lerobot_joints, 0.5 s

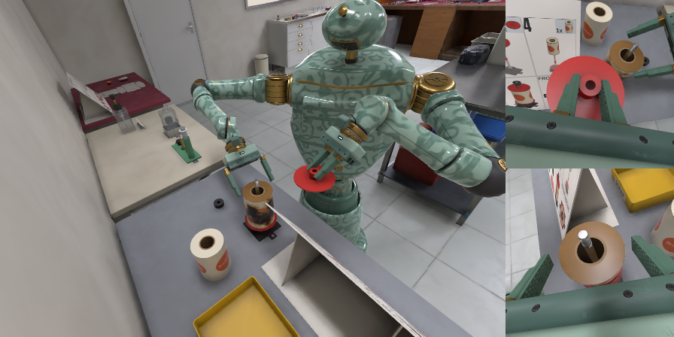R joints 113 88 -111 138 -108 38 -9, 440 -231 951, 50 58 -64, 76 -65 0, 110. L joints 84 21 -64 133 81 -102 -98, 433 -50 1034, 49 -59 -64, -77 -64 0, 27. Torso joints 248. Base. Camera 938 -4 1457, -71 -32 -63, -34 94 -10
{"right_j1.pos": 112.8, "right_j2.pos": 88.3, "right_j3.pos": -110.9, "right_j4.pos": 138.0, "right_j5.pos": -107.9, "right_j6.pos": 38.4, "right_j7.pos": -8.7, "right_grip.pos": 100, "left_j1.pos": 84.0, "left_j2.pos": 21.0, "left_j3.pos": -64.3, "left_j4.pos": 132.6, "left_j5.pos": 81.3, "left_j6.pos": -102.0, "left_j7.pos": -98.1, "left_grip.pos": 25, "t1.pos": 247.7, "forward.pos": 0.0, "left.pos": 0.0, "turn_left.pos": 0.0}

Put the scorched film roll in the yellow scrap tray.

{"right_j1.pos": 111.5, "right_j2.pos": 81.1, "right_j3.pos": -120.5, "right_j4.pos": 134.5, "right_j5.pos": -121.5, "right_j6.pos": 28.4, "right_j7.pos": 5.8, "right_grip.pos": 100, "left_j1.pos": 84.1, "left_j2.pos": 21.0, "left_j3.pos": -64.3, "left_j4.pos": 132.7, "left_j5.pos": 81.4, "left_j6.pos": -102.0, "left_j7.pos": -98.0, "left_grip.pos": 16, "t1.pos": 247.4, "forward.pos": 0.0, "left.pos": -0.2, "turn_left.pos": 0.0}
